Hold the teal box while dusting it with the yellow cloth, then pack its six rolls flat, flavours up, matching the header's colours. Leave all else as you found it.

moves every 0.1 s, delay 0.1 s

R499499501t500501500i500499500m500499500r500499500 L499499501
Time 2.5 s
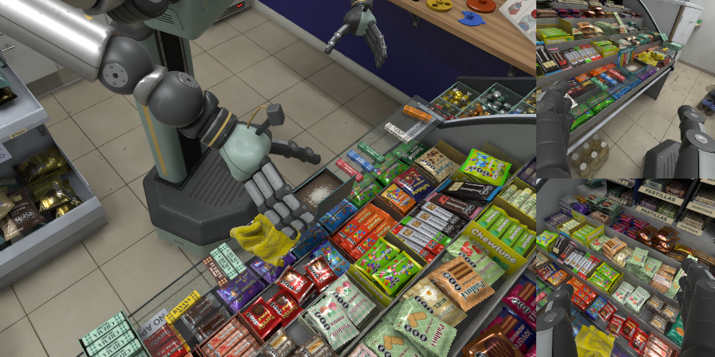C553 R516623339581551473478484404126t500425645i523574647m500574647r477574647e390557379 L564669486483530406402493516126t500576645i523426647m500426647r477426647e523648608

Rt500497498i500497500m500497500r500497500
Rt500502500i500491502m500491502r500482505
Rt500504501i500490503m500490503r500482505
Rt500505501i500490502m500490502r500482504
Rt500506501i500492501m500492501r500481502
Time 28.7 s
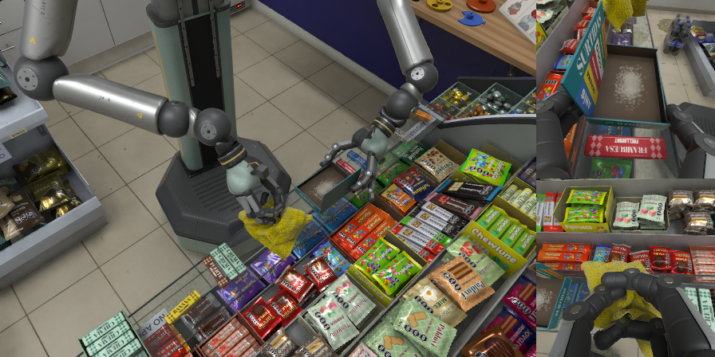C553 R506685364555568451434500425000t500494641i523486625m500510644r477478597e387632414 L550703405437556446435500576090t500558645i523451647m500451647r477407637e576626507

R525497529502497503500e522509502
R530497535502496503500e527510502
R531497536502496503500e529510503
R532496537503496503500e532510504
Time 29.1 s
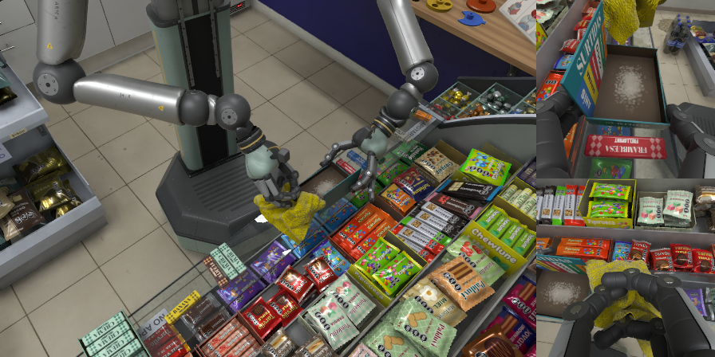C553 R517684376555571456437500422000t500494641i523486625m500510644r477478597e396636415 L550703405437556446435500576090t500558645i523451647m500451647r477407637e576626507

R532497537503496504500
R530500534503497505500
R527504530504497506500
R521512519506498509500
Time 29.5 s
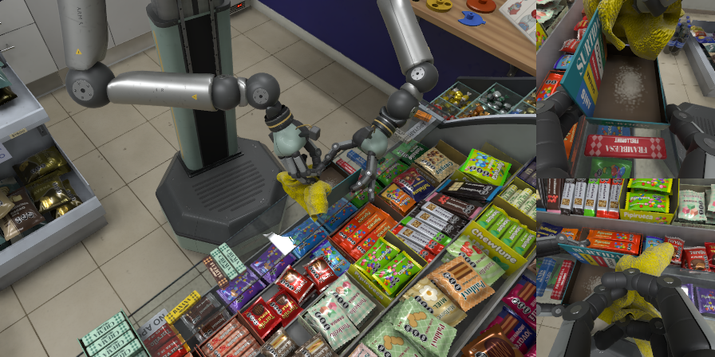C553 R531684391552576462441500419000t500494641i523486625m500510644r477478597e410640417 L550703405437556446435500576090t500558645i523451647m500451647r477407637e576626507

R514520508508499512500
R507523501509500512500
R504522498508500510500
R501519498506500508500
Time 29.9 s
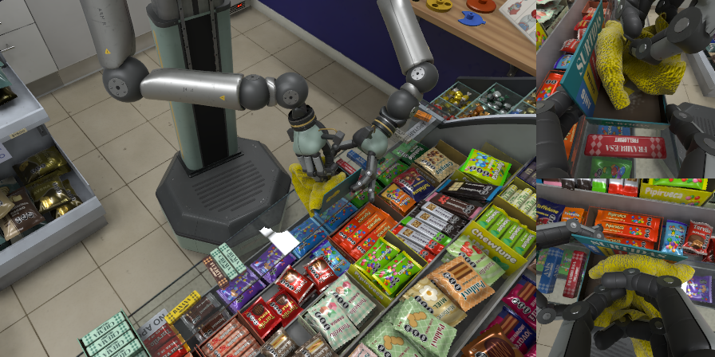C553 R538692397540587472443500418000t500494641i523486625m500510644r477478597e425643427 L550703405437556446435500576090t500558645i523451647m500451647r477407637e576626507

R500516499504500505500
R500514499502500503500
R500511499501500503500e509497496
R500506499
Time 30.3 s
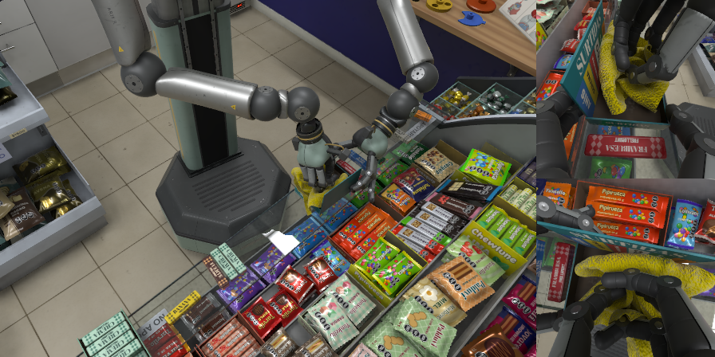C553 R539700396532592478443500418000t500494641i523486625m500510644r477478597e432644430 L550703405437556446435500576090t500558645i523451647m500451647r477407637e576626507

hold
hold
hold
R498500500
R498501500
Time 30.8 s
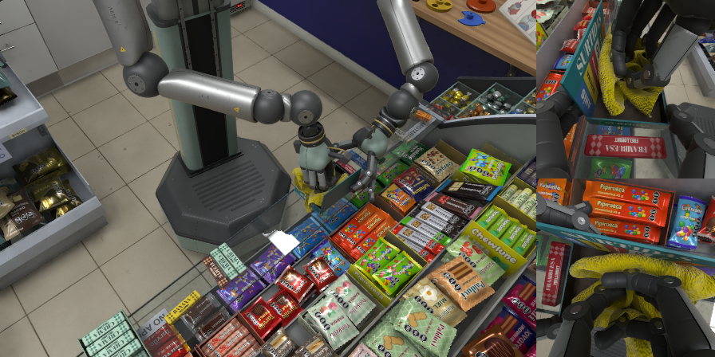C553 R539702396530593478443499418000t500494641i523486625m500510644r477478597e434643429 L550703405437556446435500576090t500558645i523451647m500451647r477407637e576626507

R499502501
R499503501
R502503502
R506503506
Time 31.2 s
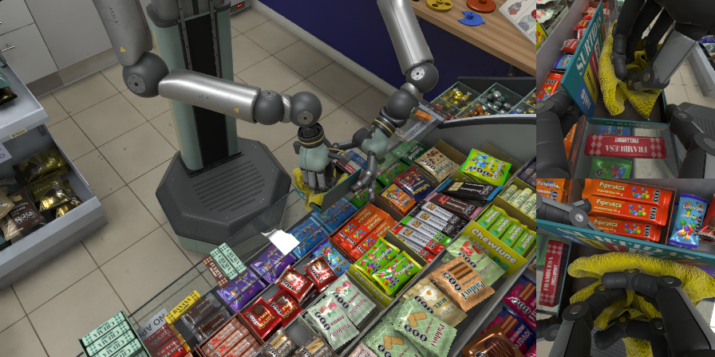C553 R539703396530593478443499418000t500494641i523486625m500510644r477478597e434643429 L550703405437556446435500576090t500558645i523451647m500451647r477407637e576626507

R509503509m500485493
R511503511
R507503509t500509495
R500503503
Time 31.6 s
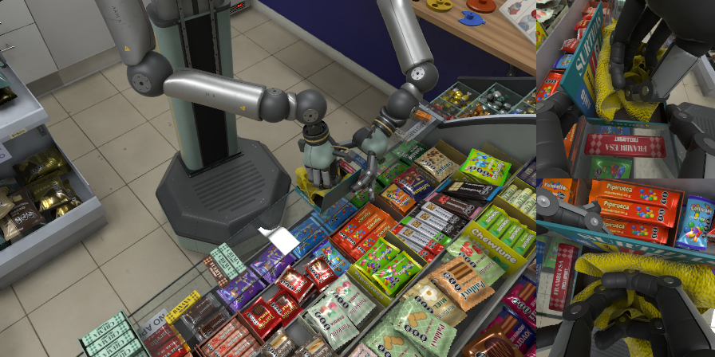C553 R543704399530593478443499418000t500494641i523486625m500510644r477478597e437642429 L550703405437556446435500576090t500558645i523451647m500451647r477407637e576626507

R493503497
R488503492
R485503490
R485503489t500510494
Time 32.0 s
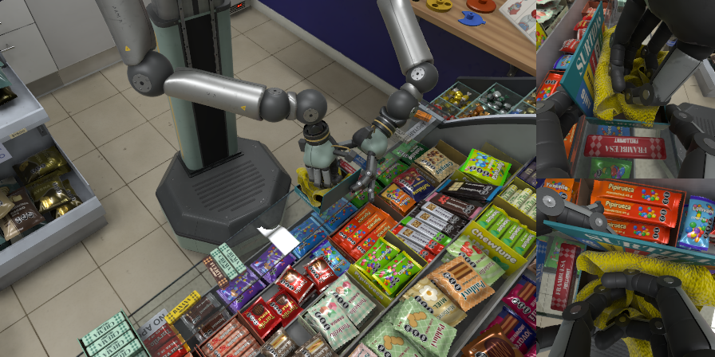C553 R542704398531593478443499418000t500493641i523486625m500510644r477478597e436643429 L550703405437556446435500576090t500558645i523451647m500451647r477407637e576626507

R487503490
R489503492
R494503497
R501503504
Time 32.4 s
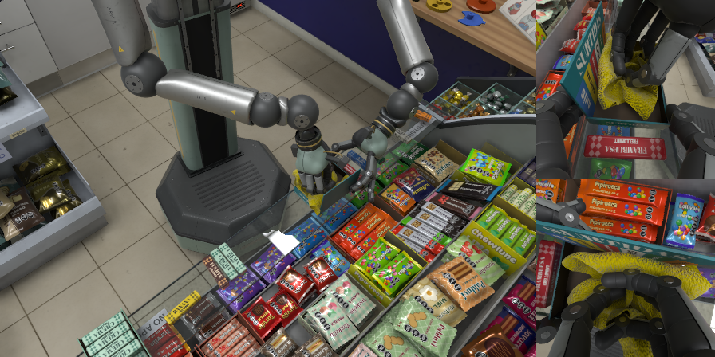C553 R538704394531593478443500418000t500493641i523486625m500510643r477478597e432643429 L550703405437556446435500576090t500558645i523451647m500451647r477407637e576626507

R507503509
R511503512
R511503512
R511503512t500510494
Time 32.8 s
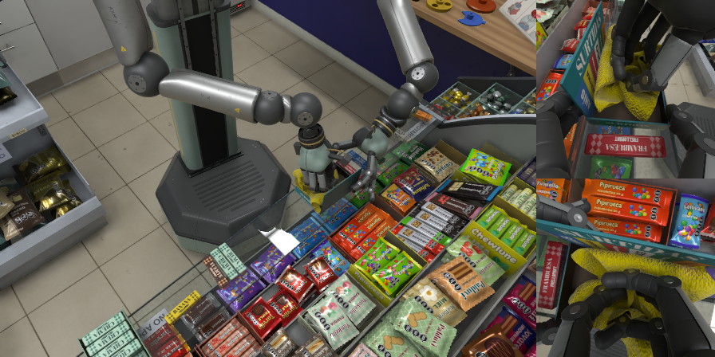C553 R540704397530593478443499418000t500493640i523486625m500510643r477478597e435643429 L550703405437556446435500576090t500558645i523451647m500451647r477407637e576626507

R507503509
R500503503
R494502497
R489503493
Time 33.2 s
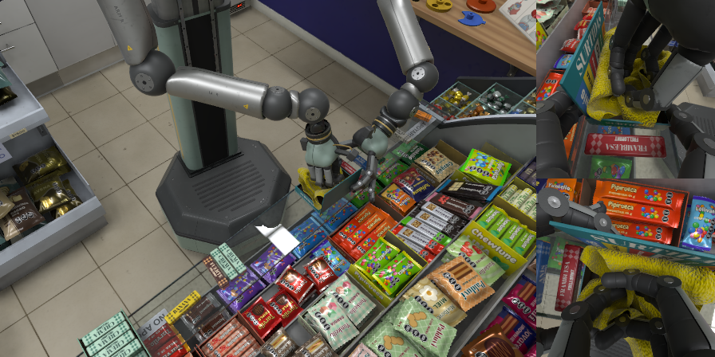C553 R544704399530593478443499418000t500493640i523486625m500510643r477478597e437642430 L550703405437556446435500576090t500558645i523451647m500451647r477407637e576626507

R486503490
R485503490t500511494
R486503491
R488503492
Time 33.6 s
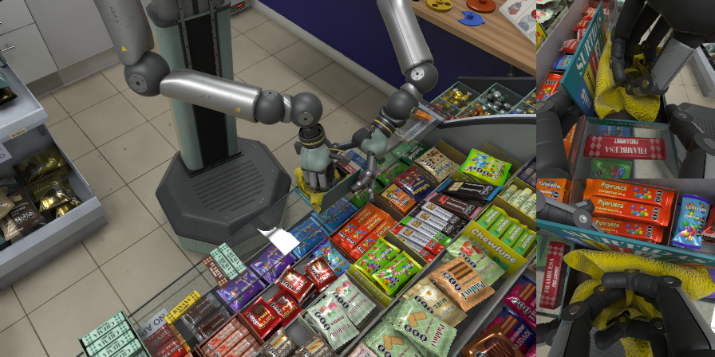C553 R540704396531593478443500418000t500493640i523486625m500509643r477478597e434643430 L550703405437556446435500576090t500558645i523451647m500451647r477407637e576626507

R494503497
R502504504
R508503509
R511503512
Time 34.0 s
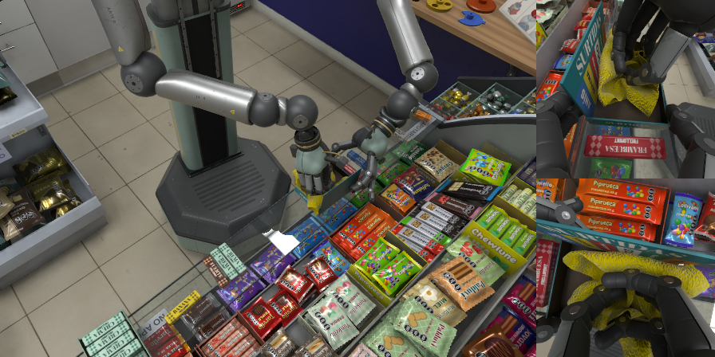C553 R538704394531593478443499418000t500493640i523486625m500510643r477478597e433643430 L550703405437556446435500576090t500558645i523451647m500451647r477407637e576626507

R511503512
R511503512
R507503508
R501503503
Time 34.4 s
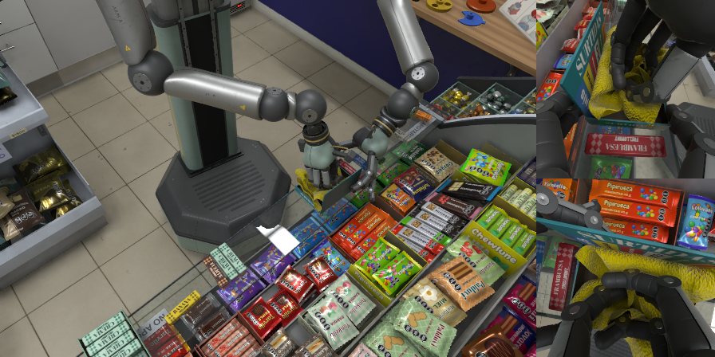C553 R543704399530593478443499418000t500494640i523486625m500510643r477478597e437643430 L550703405437556446435500576090t500558645i523451647m500451646r477407637e576626507

R495502498
R490502494
R486503490
R485503489
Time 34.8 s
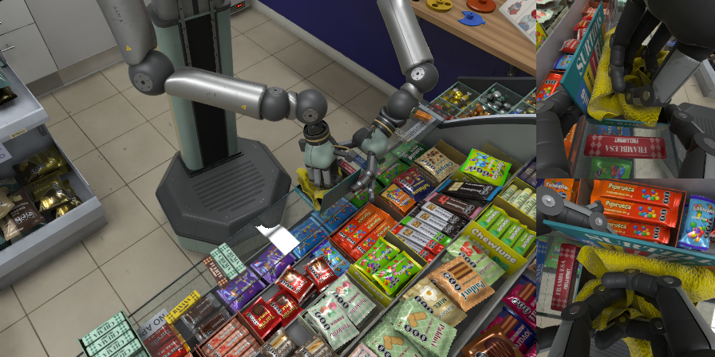C553 R542704398531593478443499418000t500493640i523486625m500510643r477478597e436643431 L550703405437556446435500576090t500558645i523451647m500451647r477407637e576626507

R485503490
R486503490
R489503492
R493503496
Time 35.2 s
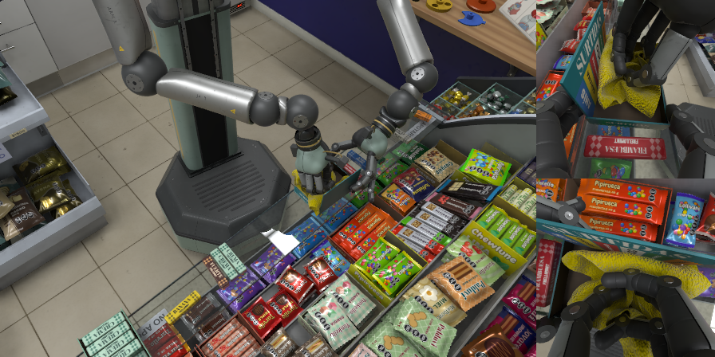C553 R537704394531593478443500418000t500493640i523486625m500510643r477478597e432644431 L550703405437556446435500576090t500558645i523451647m500451647r477407637e576626507

hold
R497503500
hold
hold
hold
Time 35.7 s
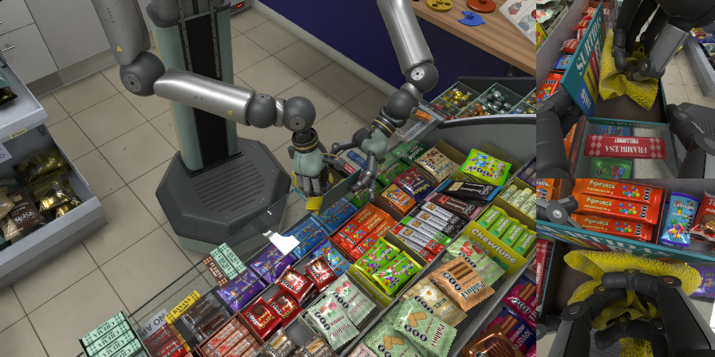C553 R536704393531593478443499418000t500493640i523486625m500510643r477478597e431644431 L550703405437556446435500576090t500558645i523451647m500451647r477407637e576626507

hold
hold
hold
hold
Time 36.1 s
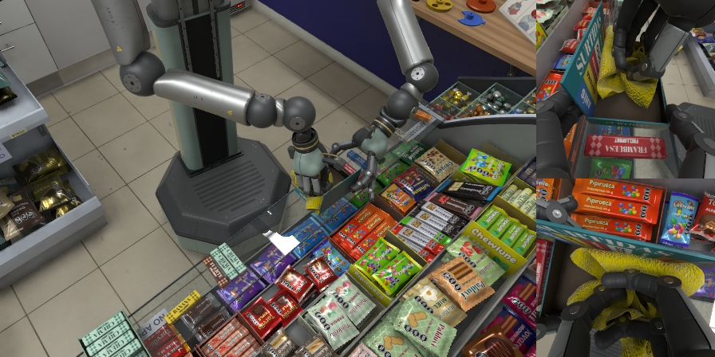C553 R536704393531593478443499418000t500493640i523486625m500510643r477478597e431644431 L550703405437556446435500576090t500558645i523451647m500451647r477407637e576626507

hold
hold
hold
hold
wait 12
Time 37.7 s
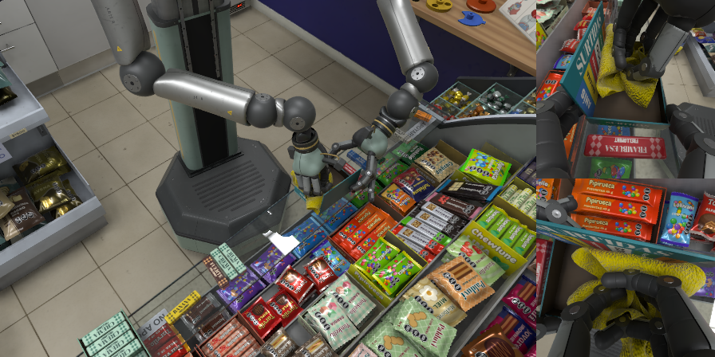C553 R536704393531593478443499418000t500493640i523486625m500510643r477478597e431644431 L550703405437556446435500576090t500558645i523451647m500451647r477407637e576626507

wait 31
R498492502499500497500
R497484504497500494500
R497471505494500490500
R495461505492500488500
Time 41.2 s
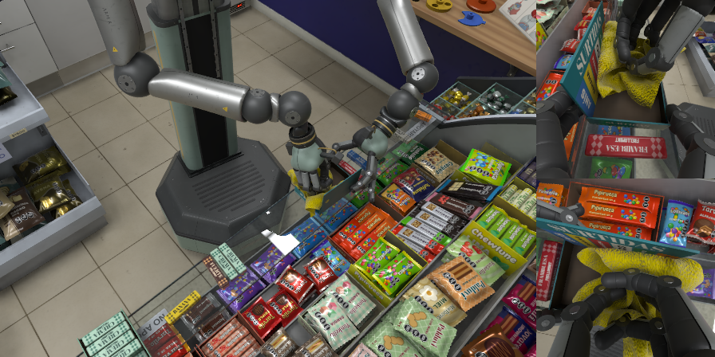C553 R536699394536590475443500418000t500493640i523486625m500510643r477478597e428644431 L550703405437556446435500576090t500558645i523451647m500451646r477407637e576626507

R488461497491501487500
R480470486492502487500e460493480
R472484474494503490500e460492485
R466496465495504493500
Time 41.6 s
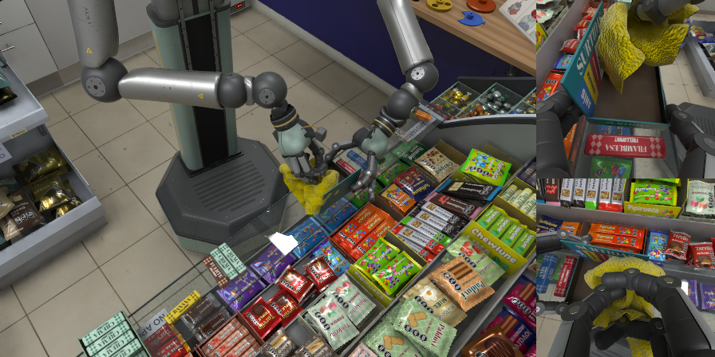C553 R530684390551578463441500419000t500493640i523486625m500510643r477478597e412643425 L550703405437556446435500576090t500558645i523451647m500451646r477407637e576626507

R465502462496504495500
R464503461496504495500e468492496
R466503463496504495500e471490495
R469503467497504496500e476491496
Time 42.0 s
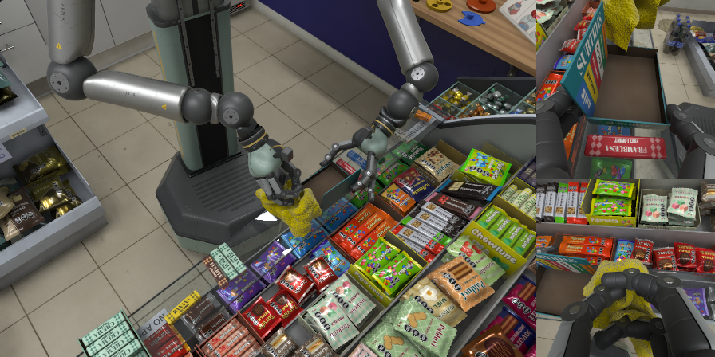C553 R514685373554571455436500423000t500494640i523486625m500510643r477478597e397639422 L550703405437556446435500576090t500558645i523451647m500451646r477407637e576626507

R476502475497503497500
R484501484498502498500
R491500492
hold
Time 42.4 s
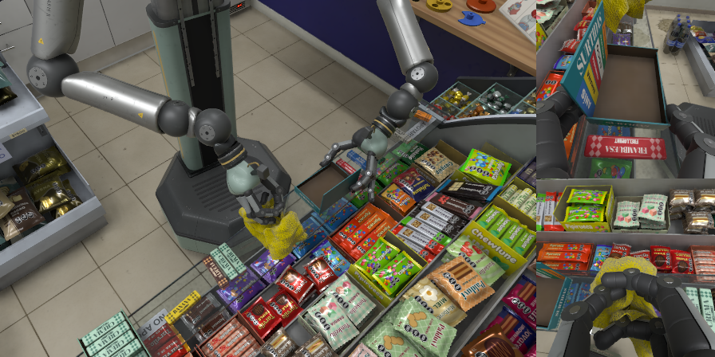C553 R505686363555567451434500425000t500494640i523486625m500510643r477478597e388636421 L550703405437556446435500576090t500558645i523451647m500451646r477407637e576626507

hold
hold
hold
hold
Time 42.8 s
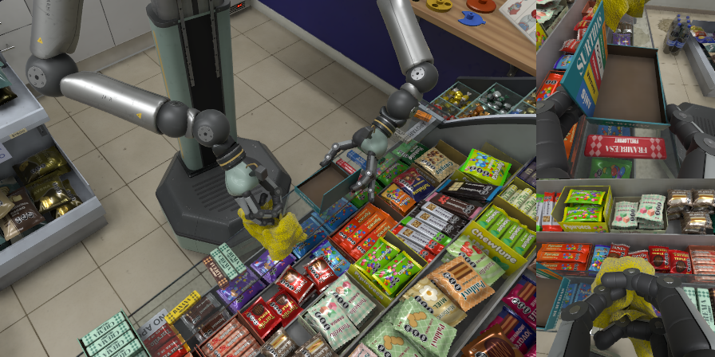C553 R505686363555567451434500425000t500494640i523486625m500510643r477478597e388636421 L550703405437556446435500576090t500558645i523451647m500451646r477407637e576626507

hold
hold
hold
R500505500 L497499499
R499512500 L495499497
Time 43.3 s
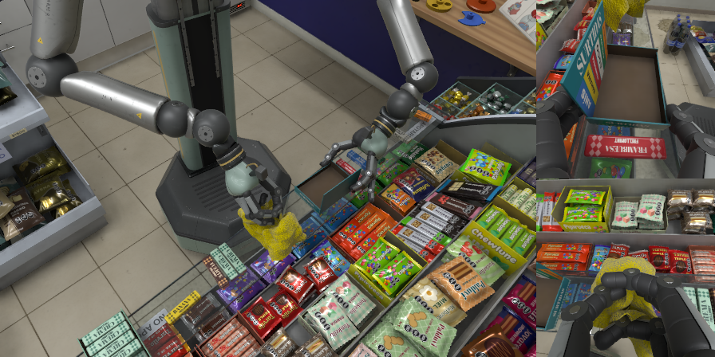C553 R505686363555567451434500425000t500494640i523486625m500510643r477478597e388636421 L550703405437556446435500576090t500558645i523451647m500451646r477407637e576626507

R499516501 L494500495
R499518501 L494500495
R499520501 L493499495
R499520501e505502500 L493499495
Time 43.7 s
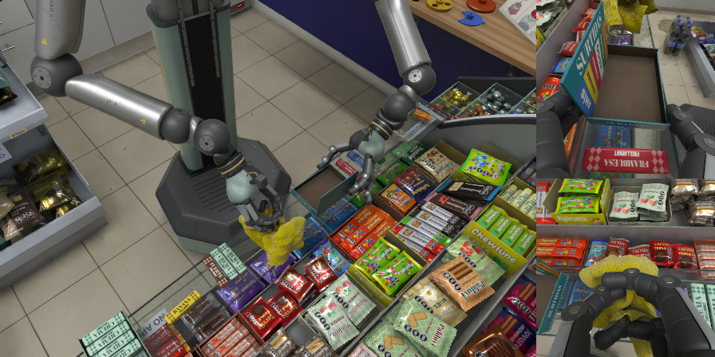C553 R505693363555567451434500425000t500494640i523486625m500510643r477478597e389637423 L547704402437556446435500576090t500558645i523451647m500451646r477407637e576627506

R500517501e505501499 L493499495
R499512500 L495499496
R499506501
R499502501 L499499500
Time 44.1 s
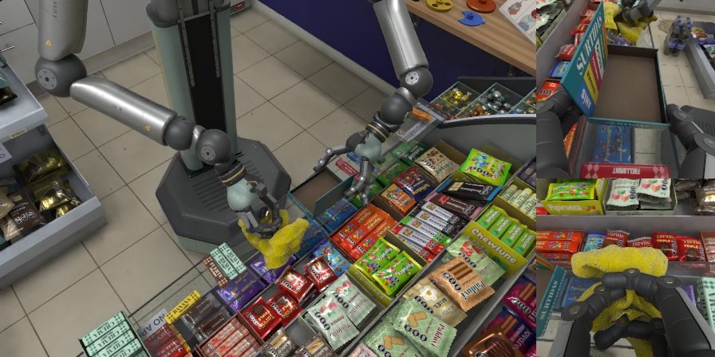C553 R505700363555567451433500425000t500494640i523486625m500510643r477478597e391638423 L545703400437556446435500576090t500558645i523451647m500451646r477407637e574628504

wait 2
Lt500497500i500503500m500503500r500496497
Lt500499500i500501500m500501500r500499499
Lt500501500i500499500m500499500r500499500
hold
Lt500501500i500499500m500499500r500499499
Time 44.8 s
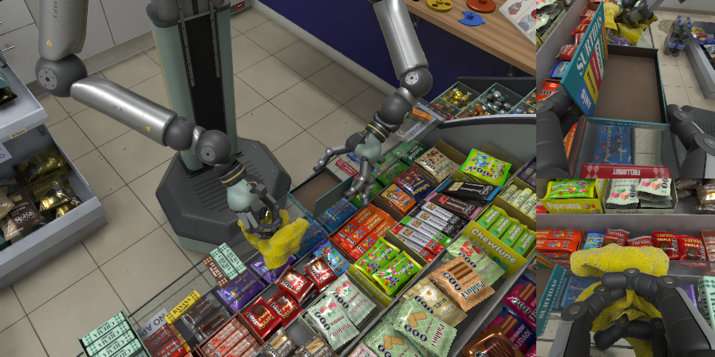C553 R505701363555567451434500425000t500494640i523486625m500510643r477478597e391638423 L545703400437556446435500576091t500559645i523450647m500450646r477408638e574628504

Lt500501500i500499500m500499500r500500501
Lt500503500i500497500m500497500r500502502
Lt500507500i500491500m500492500r500497498
Lt500508500i500488500m500489500r500494495
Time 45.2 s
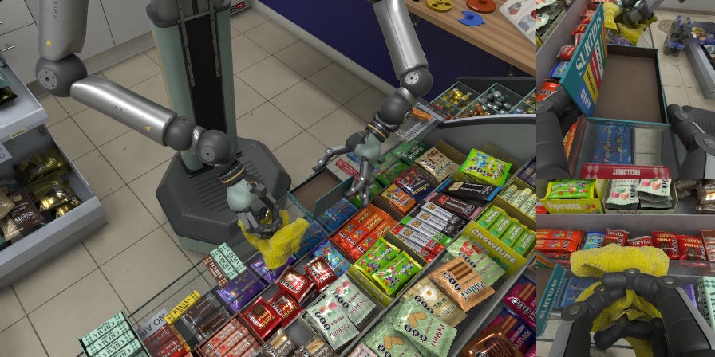C553 R505701363555567451434500425000t500494640i523486625m500510643r477478597e391638423 L545703400437556446435500576095t500561645i523448647m500448647r477408638e574628504

Lt500509500i500487500m500487500
Li500490500m500490500r500495496
Lt500503500r500493494
Lm500497500r500493494
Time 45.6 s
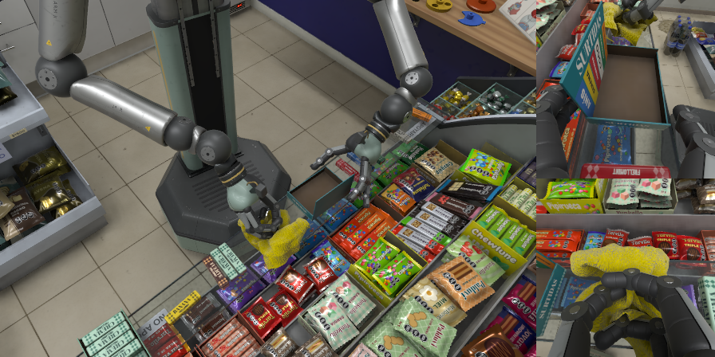C553 R505701363555567451434500425000t500494640i523486625m500510643r477478597e391638423 L545703400437556446435500576118t500570645i523434647m500434647r477403634e574628504

Lt500499500r500496496
Lr500498498
hold
L500499501
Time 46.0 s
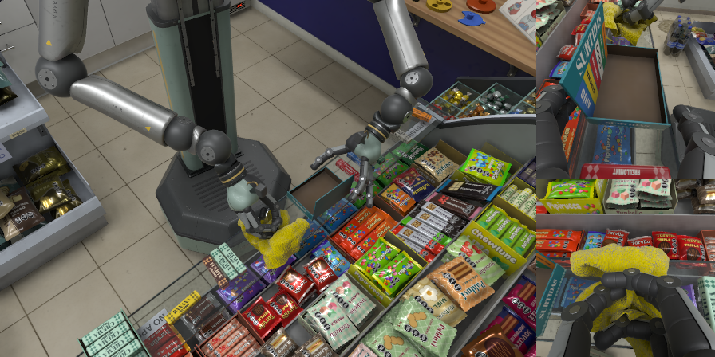C553 R505701363555567451434500425000t500494640i523486625m500510643r477478597e391638423 L545703400437556446435500576119t500569645i523432647m500432647r477398630e574628504

L504495505
L508489509
L512484512
L513481514
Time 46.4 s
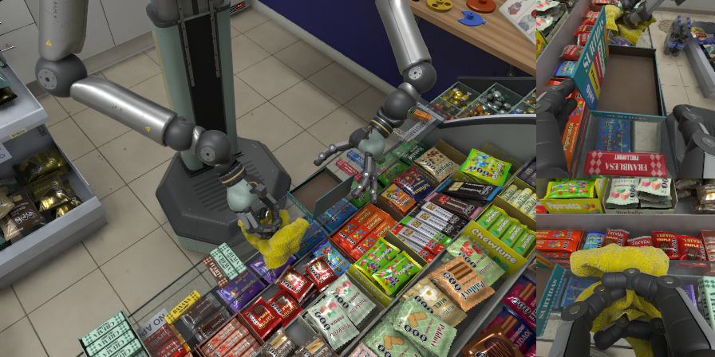C553 R505701363555567451434500425000t500494640i523486625m500510643r477478597e391638423 L548700403437556446435500576119t500569645i523432647m500432647r477398629e576627507

L517476516
L518473516
L514478513
L509485509
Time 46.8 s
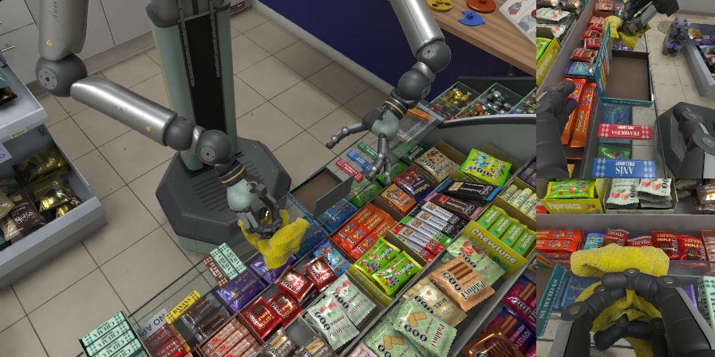C553 R505701363555567451434500425000t500494640i523486625m500510643r477478597e391638423 L556690409437556446435500576119t500569645i523432647m500432647r477398629e581622515

L504492505
hold
hold
Rt500496499i500506507m500502502
Rt500488500i500513510m500513503
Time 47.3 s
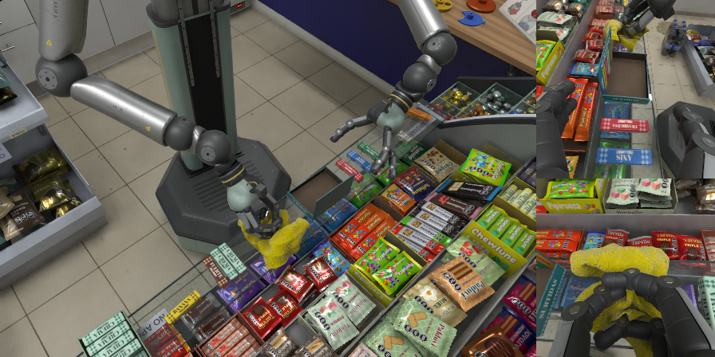C553 R505701363555567451434500425000t500494640i523486625m500510643r477478597e391638423 L557688411437556446435500576119t500569645i523432647m500432647r477398629e583620517

Rt500488500i500513510
Rt500490499i500514509m500512502
Rt500496498i500514508
Ri500515507
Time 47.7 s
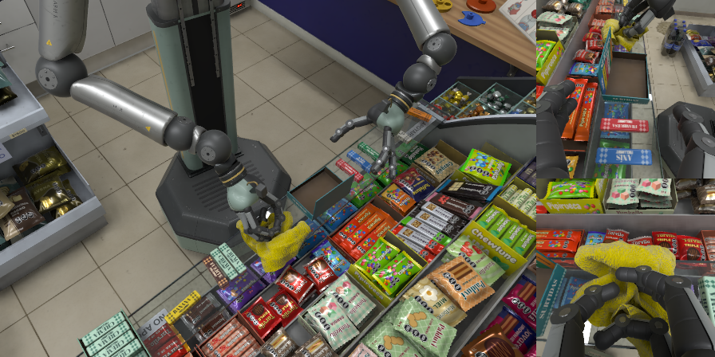C553 R505701363555567451434500425020t500484640i523499635m500521646r477478597e391638423 L557688411437556446435500576119t500569645i523432647m500432647r477398629e583620517

Ri500516506m500502500
Rt500499500i500516505
Rt500493504i500517505
Rt500492505i500517504
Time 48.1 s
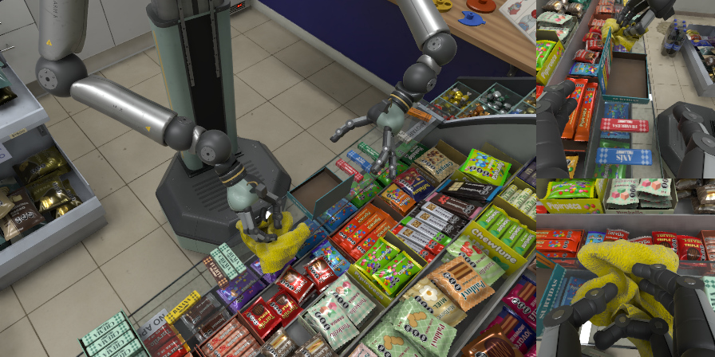C553 R505701363555567451434500425025t500481640i523519644m500524647r477478597e391638423 L557688411437556446435500576119t500569645i523432647m500432647r477398629e583620517

Ri500517503
Ri500518501
Ri500518500
Ri500518500 Lt500494500i500496500m500505500r500505504
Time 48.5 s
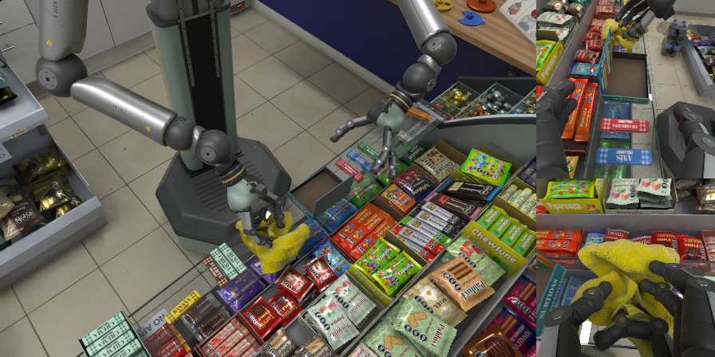C553 R505701363555567451434500425032t500474644i523539648m500525647r477478597e391638423 L557688411437556446435500576119t500569645i523432647m500432647r477398629e583620517

Ri500518498 Lt500485503i500488496m500516503r500514510
Ri500518497 Lt500472505i500483492m500518503r500516511
Ri500518496 Lt500472504i500483492m500518502r500516510
Ri500518495 Lt500474502i500483491m500518501r500517509
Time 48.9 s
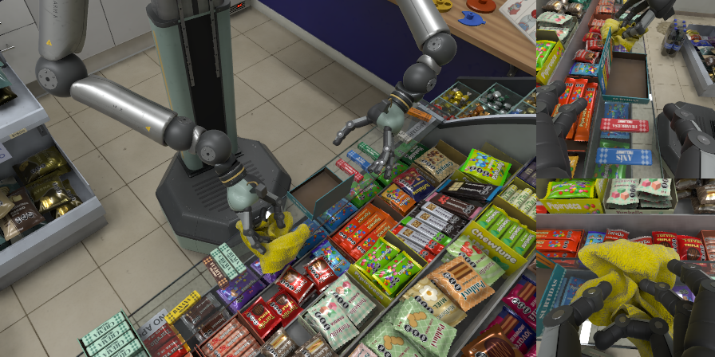C553 R505701363555567451434500425033t500474644i523560646m500525647r477478597e391638423 L557688411437556446435500576089t500553648i523420642m500447649r477411639e583620517

Ri500517494 Lt500482500m500518500r500517508
Ri500515494 Lt500487498i500490494m500518499r500518507
Ri500511496 Lt500490498i500492495m500518498r500518506
Ri500508497 Lt500491496i500493495m500514497r500518505
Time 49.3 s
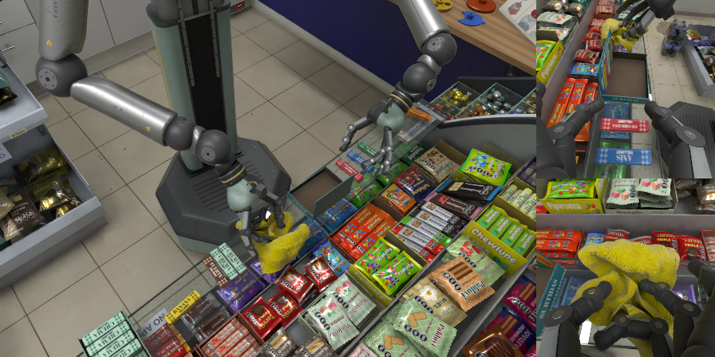C553 R505701363555567451434500425033t500474644i523580640m500525647r477478597e391638423 L557688411437556446435500576047t500532649i523405634m500468649r477430648e583620517

Ri500506498 Lt500492496i500494495r500519504
Ri500506498 Li500495496r500519503
Ri500505498 Lr500519502
Ri500505498 Lr500519500
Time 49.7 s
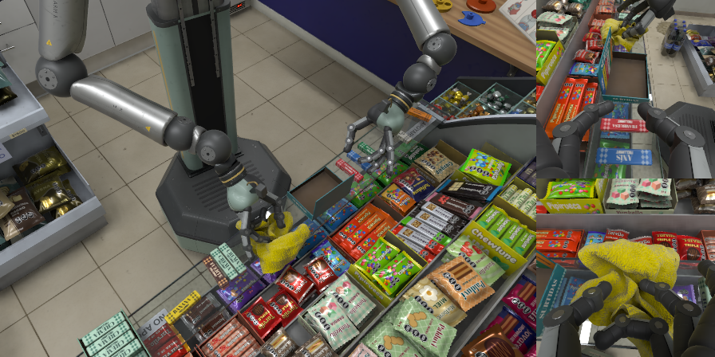C553 R505701363555567451434500425033t500474645i523588637m500525647r477478597e391638423 L557688411437556446435500576028t500524645i523397629m500478647r477452653e583620517

R499498501i500505497 L500499501r500519499
R498492501i500505497 L502499505500497500500r500518498
R496484502i500505497 L504499509501493500500r500518497
R489477502500501500500 L506500515501488500500r500518496
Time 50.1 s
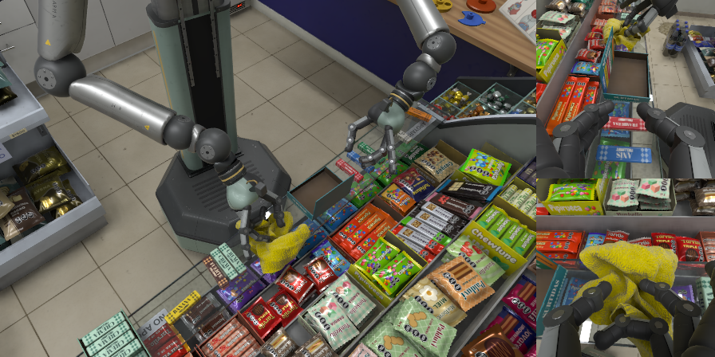C553 R505699363555567451433500425033t500474645i523593635m500525647r477478597e391638423 L558688411438556445434500575027t500523645i523396628m500479646r477471652e582620519

R480473502500502499500i500503498 L509499518500484500500r500517495
R467477499499503499500i500503498e469486499 L511499521501483500500r500517494
R458484496498503499500i500503498e463481499 L511499521501482500500r500517493
R454488493499504499500e462478502 L511500520501481500500r500516492
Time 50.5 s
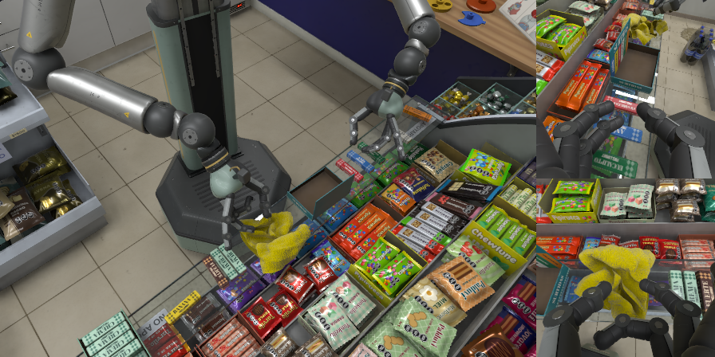C553 R494689363554566448431500428033t500474645i523598632m500525647r477478597e381634423 L564688420453557433417499556027t500523645i523396628m500479646r477494646e579620535

R453490493499504498500i500503499e463476503 L511500520501481500500r500515491
R453490494498504499500i500502499e464473502 L512500520501482500500r500513491
R454490494498504499500i500503497 L511500520500482500500r500510492
R454490493499504499500i500502498 L511500520500481500500r500507493
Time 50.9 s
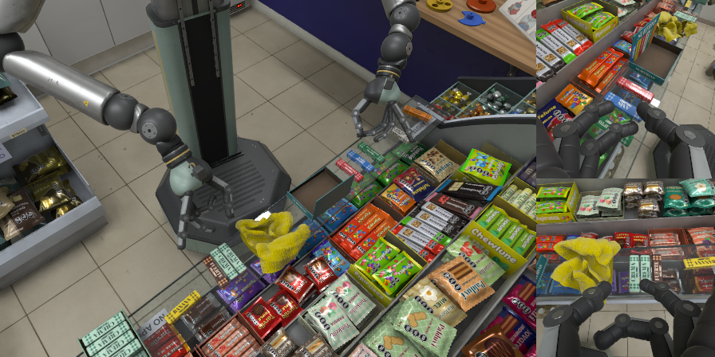C553 R473684360552564444427500432033t500474644i523601630m500525647r477478597e364623424 L570689428474558423405498530027t500523645i523396628m500479646r477512636e573617551

R453490494499504499500 L511501520501481500500r500505494
R455490494498504499500 L512500520501481500500r500503494
R461492495498504499500 L512500520501482500500r500503495e480497521
R471493496499503499500 L512501520501482500500r500502495e479498519
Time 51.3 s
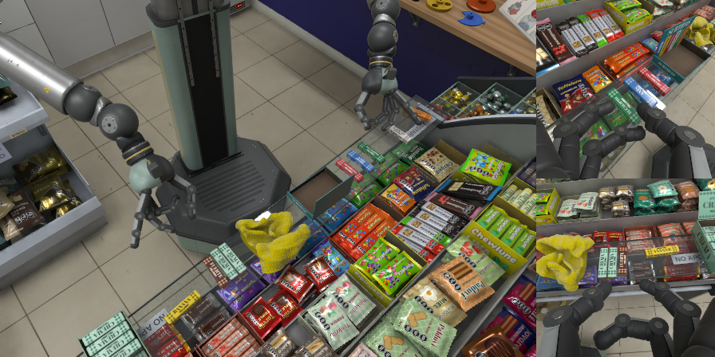C553 R454680357550562440423500436033t500474645i523604628m500525647r477478597e350608425 L576689437496560420400497502027t500523645i523396628m500479646r477518628e564616563

R482495497 L512501519501481499500r500502495e475501517
R491498499500501500500 L513500520501481499500r500502495
R497499500 L512500520501481500500r500502495
L513500520501481500500r500502495
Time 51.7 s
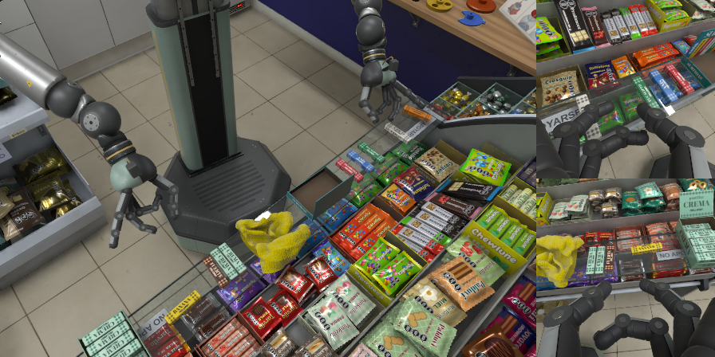C553 R447678356549562439422500438033t500474645i523604628m500525647r477478597e346599423 L582690446519561423403498474027t500523645i523396628m500479646r477520622e554616570

L513501519501481500500r500501495
L513501519501481500500r500501495
L513501520501481500500r500501495
L513500520501481499500r500501495
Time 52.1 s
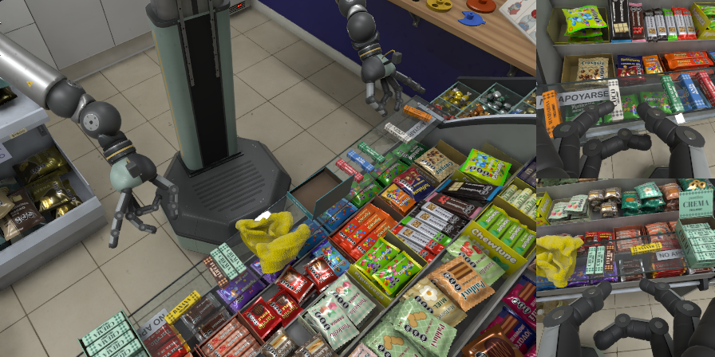C553 R447678356549562439422500438033t500474644i523604628m500525647r477478597e346599423 L588690455540563433415498448027t500523645i523396628m500479646r477522616e542618574

L513500519501482499500r500500495e475509497
L514501520501481500500r500500495e477510494
L515502520501482500500r500500495
L517506522501485500500r500500495
